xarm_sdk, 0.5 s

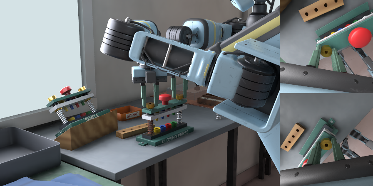R 458 -137 136, -1 2 -100, -80 -60 0, 27. L 488 16 137, 0 -1 -100, -79 -61 1, 27. Base. Camera -260 1271 518, 52 -82 -23, -85 -53 -2
right.set_servo_cartesian([457.9, -136.9, 135.7, -180.0, 1.1, -53.4])
right.set_gripper_position(208)
left.set_servo_cartesian([488.4, 15.9, 137.1, 179.4, -0.6, -52.3])
left.set_gripper_position(208)
base.move(0.0, 0.0, 0.0)

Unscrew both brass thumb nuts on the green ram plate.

right.set_servo_cartesian([457.8, -137.0, 135.9, -178.8, 0.1, 10.4])
right.set_gripper_position(0)
left.set_servo_cartesian([487.9, 16.6, 138.1, 179.7, 0.7, 11.2])
left.set_gripper_position(0)
base.move(-0.1, 0.0, 0.0)
